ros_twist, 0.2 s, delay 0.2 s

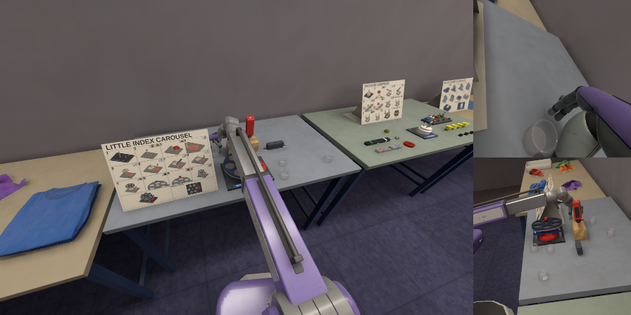R 785 240 45, 0 0 -100, 59 81 0, 60, tips 15 10 122, 23 85 122, 7 85 123, -9 32 78, -19 33 70. Base. Camera 40 165 644, 74 -6 -67, -8 -100 0

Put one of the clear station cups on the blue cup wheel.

twist: {linear: {x: -0.001, y: -0.001, z: -0.005}, angular: {x: 0.00, y: 0.00, z: 0.00}}
gripper: {position: 0.058}
thumb: {thumb_x: 0.000, thumb_y: 0.000, thumb_z: 0.000}
index: {index_x: 0.000, index_y: 0.000, index_z: 0.000}
middle: {middle_x: 0.000, middle_y: 0.000, middle_z: 0.000}
ring: {ring_x: 0.000, ring_y: 0.000, ring_z: 0.000}
little: {little_x: 0.000, little_y: 0.000, little_z: 0.000}
cmd_vel: {linear: {x: 0.000, y: 0.000}, angular: {z: 0.00}}
